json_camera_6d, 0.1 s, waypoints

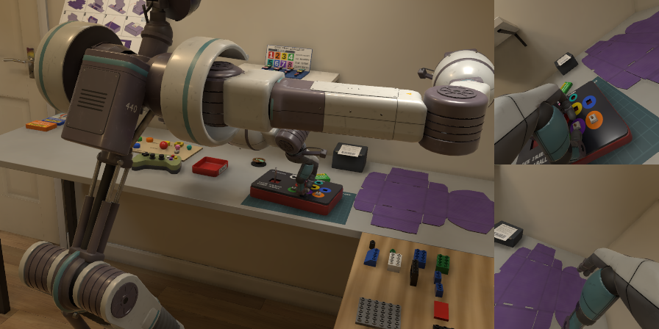R 607 -91 1545, -5 93 36, 61 -26 75, 119, tips 21 -14 152, 30 130 154, 6 130 155. L 189 87 1688, -5 93 37, -42 32 -85, 12, tips 24 -36 133, 26 -82 135, 9 -55 88. Base. Camera 729, 5 -93 -36
{"right": {"position": [0.607, -0.091, 1.545], "rotation": [-0.789, -0.262, 0.556, 0.613, -0.258, 0.747], "gripper": 0.119, "thumb": [0.021, -0.014, 0.152], "index": [0.030, 0.130, 0.154], "middle": [0.006, 0.130, 0.155]}, "left": {"position": [0.189, 0.087, 1.688], "rotation": [0.908, 0.198, -0.370, -0.416, 0.319, -0.851], "gripper": 0.012, "thumb": [0.024, -0.036, 0.133], "index": [0.026, -0.082, 0.135], "middle": [0.009, -0.055, 0.088]}, "base": [0.000, 0.000, 0.000]}

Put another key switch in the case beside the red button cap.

{"right": {"position": [0.606, -0.091, 1.545], "rotation": [-0.788, -0.262, 0.556, 0.613, -0.258, 0.747], "gripper": 0.119, "thumb": [0.021, -0.014, 0.152], "index": [0.030, 0.130, 0.154], "middle": [0.006, 0.130, 0.155]}, "left": {"position": [0.189, 0.085, 1.687], "rotation": [0.908, 0.199, -0.369, -0.416, 0.318, -0.852], "gripper": 0.012, "thumb": [0.024, -0.037, 0.134], "index": [0.025, -0.084, 0.136], "middle": [0.009, -0.055, 0.093]}, "base": [0.001, 0.000, 0.001]}
